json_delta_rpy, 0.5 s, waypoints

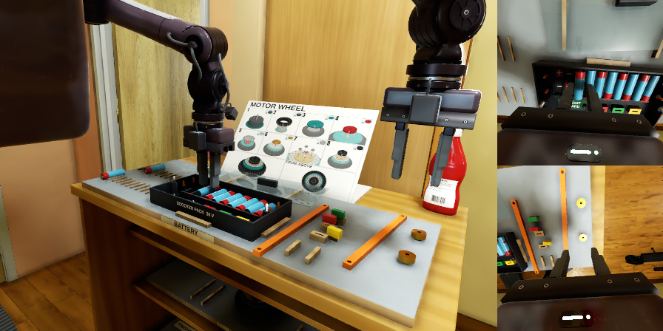R 474 -352 157, 0 0 -100, 0 -100 0, 40. L 461 49 61, 0 -1 -100, 0 -100 1, 23. Base. Camera -25 -410 280, 78 57 -26, 59 -80 3

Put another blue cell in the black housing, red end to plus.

{"right": {"position": {"x": -0.3, "y": 1.6, "z": 0.4}}, "left": {"position": {"x": -0.5, "y": 2.2, "z": -1.1}, "rotation": {"roll": 0.6, "pitch": 0.0, "yaw": 0.0}, "grip": 0.09}, "base": {"forward": 0.2, "left": -0.2, "turn_left": 0.0}}
